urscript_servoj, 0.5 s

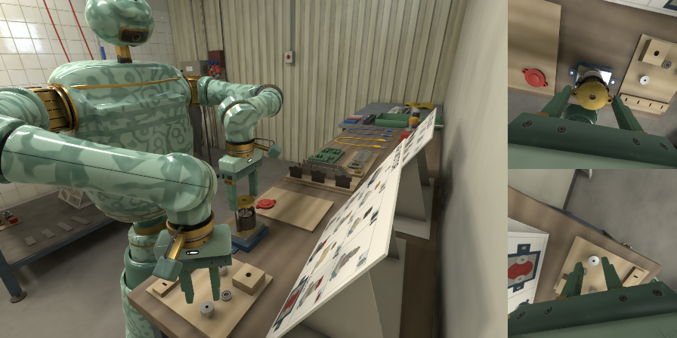R joints 104 37 -115 85 -106 84 -109, 543 -236 77, 0 0 -100, -77 -64 0, 34. L joints 92 12 -88 91 121 -111 -65, 460 3 122, 0 0 -100, 0 -100 0, 74. Torso joints 328. Base. Camera 811 -443 433, -53 76 -38, 83 56 -5
servoj([1.8218, 0.6451, -2.0017, 1.4761, -1.8524, 1.4610, -1.8955]) # right
rq_move(177) # right
servoj([1.6017, 0.2144, -1.5375, 1.5934, 2.1061, -1.9343, -1.1391]) # left
rq_move(83) # left
set_torso([0.328])
set_base([0.000, 0.000, 0.0000])

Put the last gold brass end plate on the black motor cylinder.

servoj([1.5748, 0.2125, -1.5422, 1.5880, 2.0721, -1.9199, -1.1498]) # left
rq_move(103) # left
set_base([0.000, 0.000, 0.0001])
